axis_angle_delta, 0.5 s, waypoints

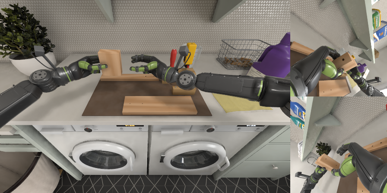R 573 47 208, 0 100 -2, 100 0 1, 60, tips 15 9 124, 24 84 125, 7 84 125, -10 40 66, -21 39 59. L 575 163 210, 0 -100 1, -100 0 0, 30, tips 15 -24 124, 24 -69 125, 5 -69 125, -10 -43 56, -22 -42 51. Base. Head 0 41. Camera 109 1 438, 75 0 -66, 0 -100 0

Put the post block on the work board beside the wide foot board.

right position: 0.0 -0.2 -0.1; gripper: 6.0; thumb: 0.0 0.0 0.0; index: 0.0 0.0 0.0; middle: 0.0 0.0 0.0; ring: 0.0 0.0 0.1; little: 0.0 0.0 0.0
left position: -0.1 -0.2 0.1; gripper: 1.5; thumb: 0.4 -3.4 -1.3; index: -0.2 1.7 -0.5; middle: 0.0 1.7 -0.7; ring: 0.0 0.0 0.0; little: 0.0 0.0 0.0
base: 0.0 0.0 0.0
head: -0.2 0.0
